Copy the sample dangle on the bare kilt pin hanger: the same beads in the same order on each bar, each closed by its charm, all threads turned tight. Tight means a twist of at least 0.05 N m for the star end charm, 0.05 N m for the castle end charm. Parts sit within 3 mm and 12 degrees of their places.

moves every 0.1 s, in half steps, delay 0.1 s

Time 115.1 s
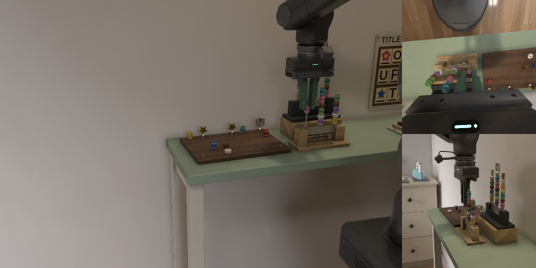C518 R566577531500600500404500473012e593464461

R501510498
hold
hold
R501500498
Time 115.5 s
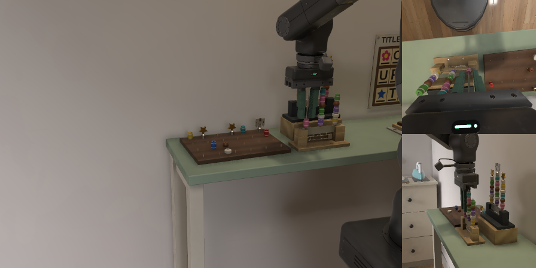C518 R566581531500600501404500473019e592465462

hold
hold
hold
R502482501
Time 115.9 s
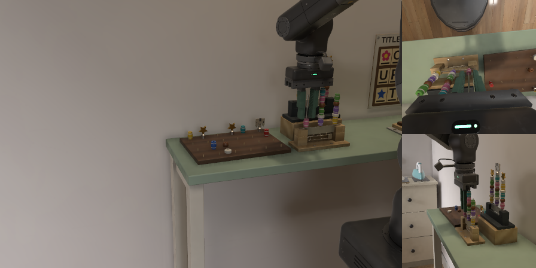C518 R566581531500600501404500473019e592465462

R502462501
R501438498
R501418498
R501408498
